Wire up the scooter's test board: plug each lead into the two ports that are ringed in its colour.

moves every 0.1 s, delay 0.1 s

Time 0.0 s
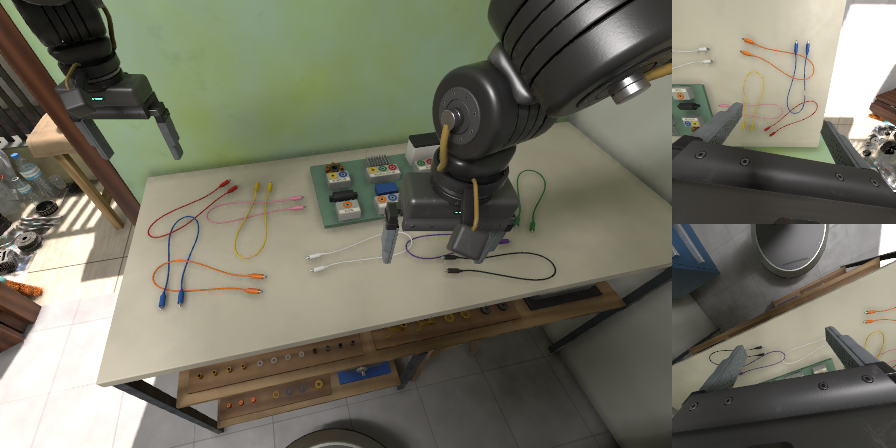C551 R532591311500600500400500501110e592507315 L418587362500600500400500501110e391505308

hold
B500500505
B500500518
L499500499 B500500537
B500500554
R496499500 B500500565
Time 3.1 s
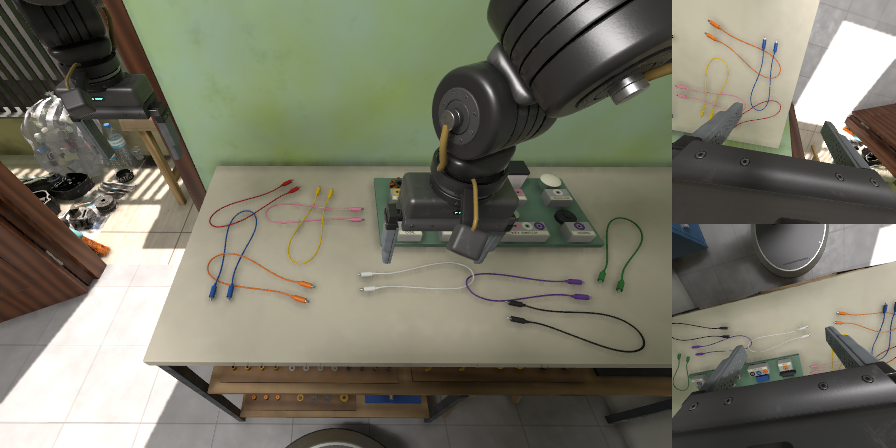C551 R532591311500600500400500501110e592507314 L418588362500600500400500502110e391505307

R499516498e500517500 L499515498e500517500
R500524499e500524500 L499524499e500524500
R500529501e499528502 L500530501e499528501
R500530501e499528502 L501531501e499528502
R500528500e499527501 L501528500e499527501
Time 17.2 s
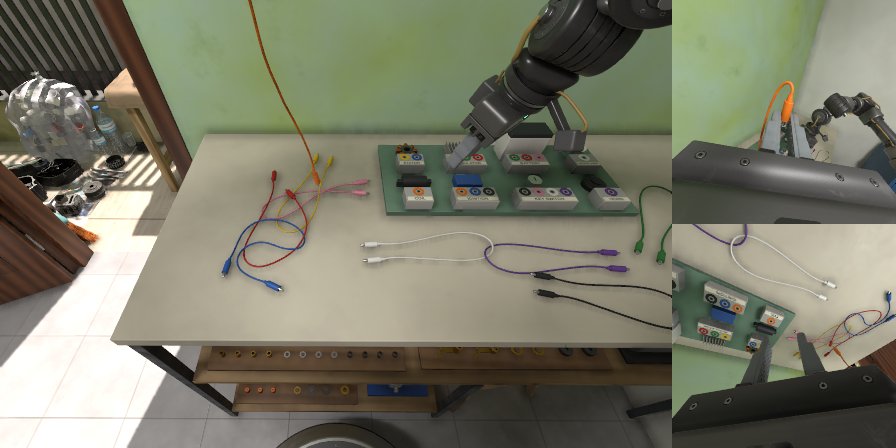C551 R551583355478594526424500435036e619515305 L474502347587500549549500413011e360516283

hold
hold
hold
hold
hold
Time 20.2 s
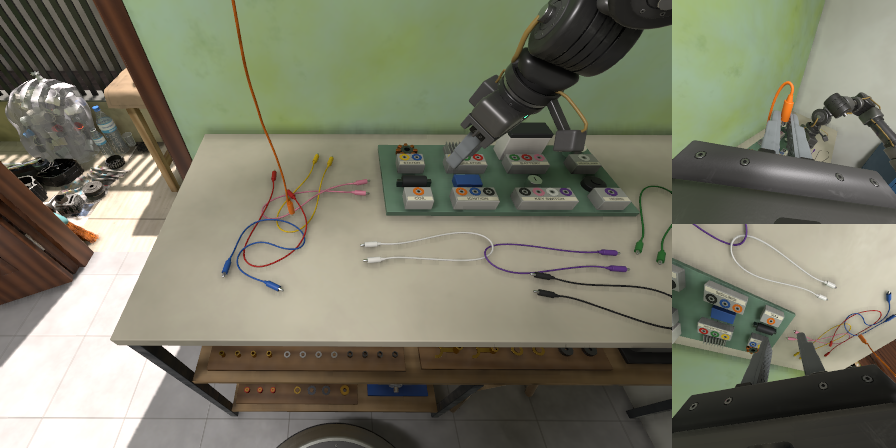C551 R551583355478594526424500435036e619515305 L474502347587500549549500413011e360516283

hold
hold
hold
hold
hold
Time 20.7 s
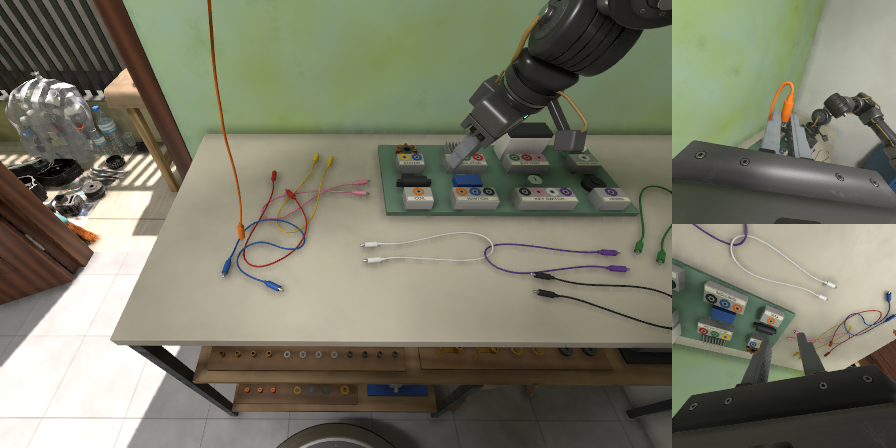C551 R551583355478594526424500435036e619515305 L474502347587500549549500413011e360516283

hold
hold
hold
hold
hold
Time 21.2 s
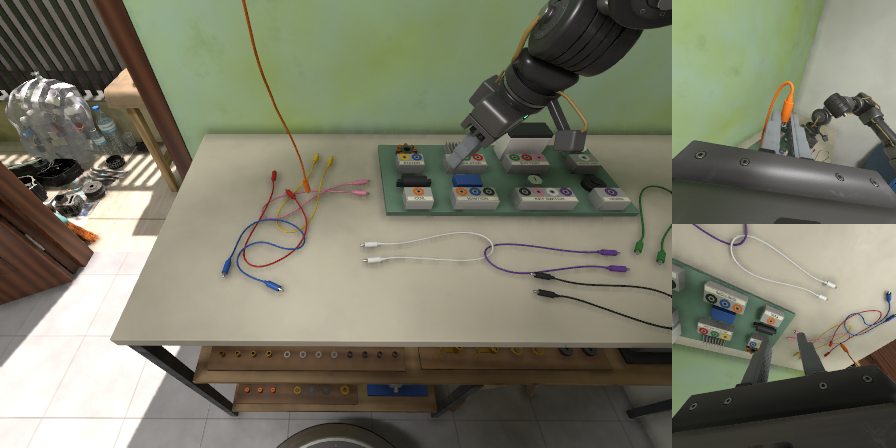C551 R551583355478594526424500435036e619515305 L474502347587500549549500413011e360516283

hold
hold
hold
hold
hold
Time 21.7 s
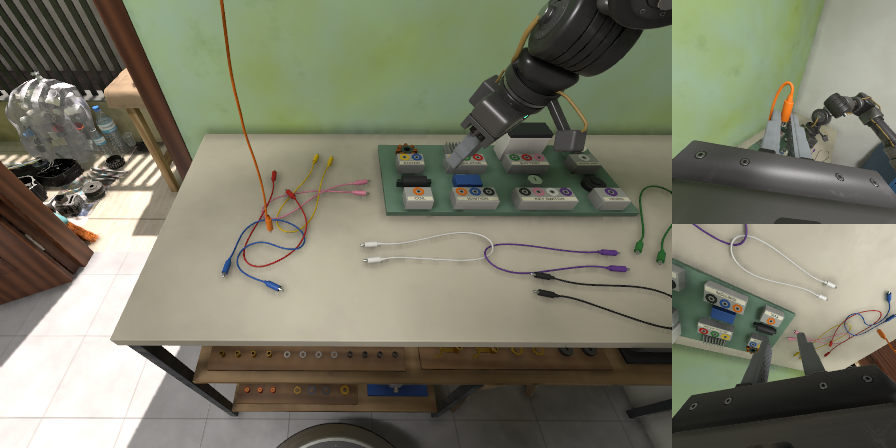C551 R551583355478594526424500435036e619515305 L474502347587500549549500413011e360516283

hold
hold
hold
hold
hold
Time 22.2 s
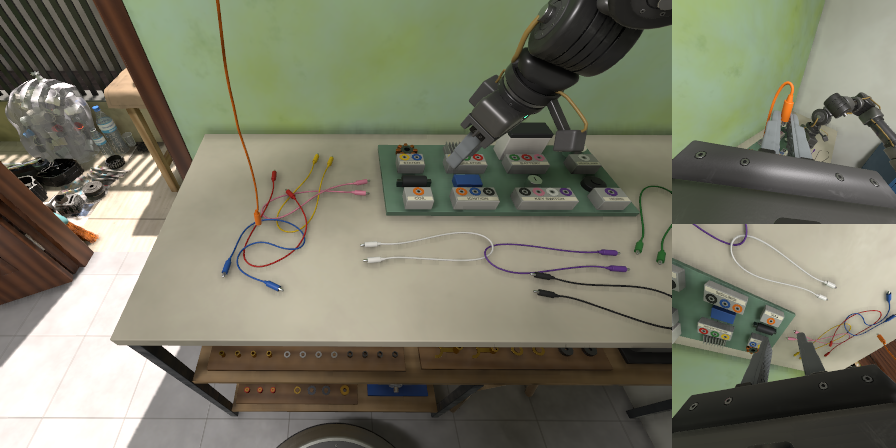C551 R551583355478594526424500435036e619515305 L474502347587500549549500413011e360516283

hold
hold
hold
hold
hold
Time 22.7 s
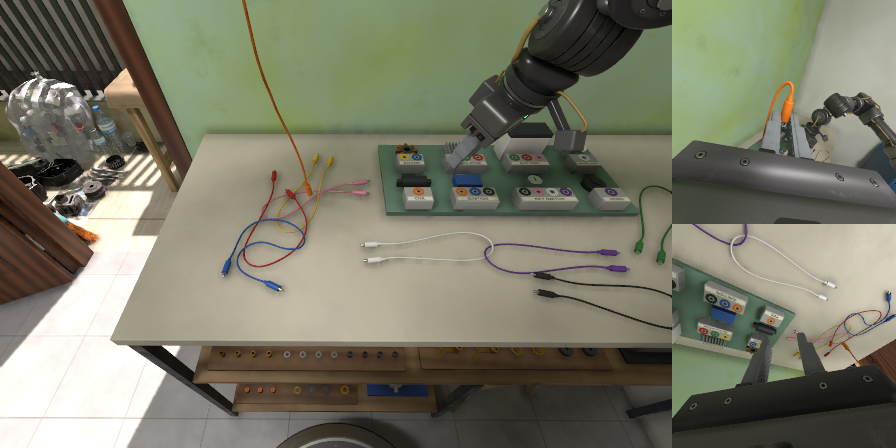C551 R551583355478594526424500435036e619515305 L474502347587500549549500413011e360516283

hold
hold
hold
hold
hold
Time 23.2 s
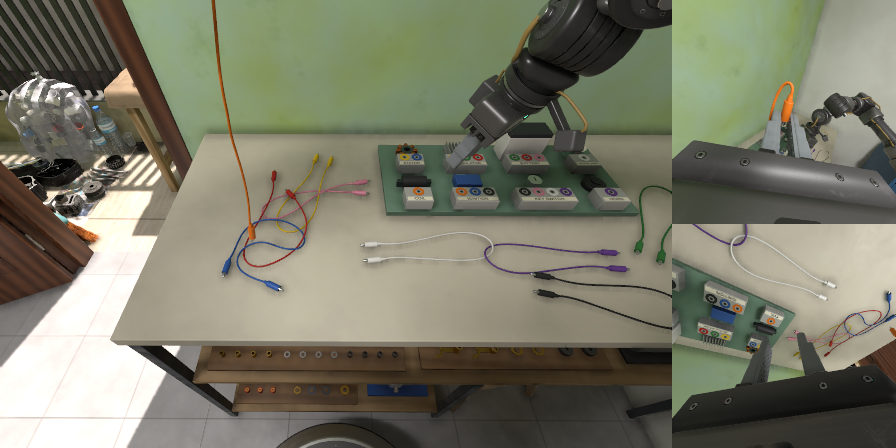C551 R551583355478594526424500435036e619515305 L474502347587500549549500413011e360516283

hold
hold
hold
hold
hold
